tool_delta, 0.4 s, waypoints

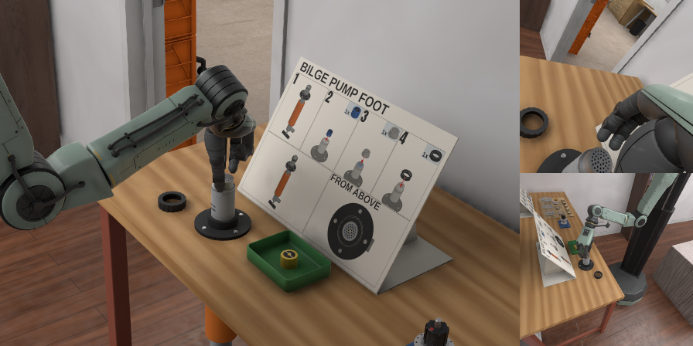R -42 802 1403, 1 100 4, 17 -4 98, 46, tips 20 24 149, 31 89 150, 8 89 150, -13 48 79. Base. Camera 918, 2 50 87, 100 -3 0

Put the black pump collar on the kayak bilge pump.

R554522471500500499511t500493500i500507500m500507500r500500500 B500500500
